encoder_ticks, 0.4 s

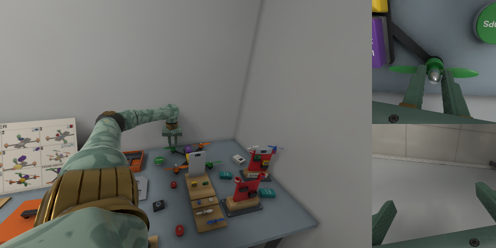R joints 153 80 -139 125 -116 105 -172, 398 -380 137, 0 0 -100, 0 100 0, 110. L joints -8 89 14 77 121 -100 79, 396 645 62, 0 0 -100, -87 49 0, 22. Torso joints 237. Base. Head 60 26. Camera 157 79 501, 45 78 -44, 86 -50 0
3788,2956,472,3465,727,3244,87,110,1954,3060,2204,2930,3429,910,2945,22,237,0,0,2048,2729,2346

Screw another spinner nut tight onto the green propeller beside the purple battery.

3788,2956,472,3465,727,3244,87,110,1951,3053,2216,2933,3421,903,3523,22,237,0,0,2048,2728,2347
